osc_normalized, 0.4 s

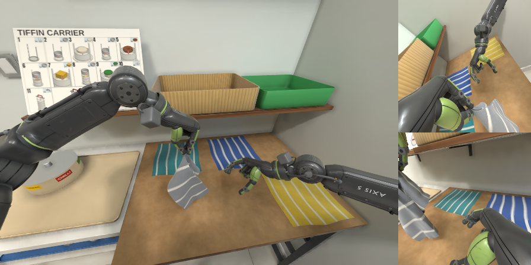R 387 -188 907, -12 69 -71, 98 18 1, 76, tips 15 2 124, 24 93 125, 7 92 125, -10 40 66, -21 39 59. L 411 -25 1059, 0 -1 -100, -30 95 -1, 0, tips 16 -34 124, 24 -46 124, 4 -42 123, -10 -43 56, -22 -41 51. Base. Head -9 34. Camera 109 -15 1326, 81 -12 -57, -15 -99 0

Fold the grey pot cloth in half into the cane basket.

[0.005, 0.039, 0.000, 0.031, 0.011, 0.000, -0.55, 0.000, 0.000, 0.000, 0.000, -0.014, 0.000, 0.005, -0.011, 0.000, 0.000, 0.000, 0.000, 0.000, 0.000, 0.000, 0.000, 0.000, 0.000, 0.000, 0.000, 0.000, 1.00, 0.000, 0.000, 0.000, 0.000, 0.000, 0.000, 0.000, 0.000, 0.000, 0.000, 0.000, 0.000, 0.000, 0.000, 0.000, 0.000, 0.000, 0.000, 0.000, 0.000]
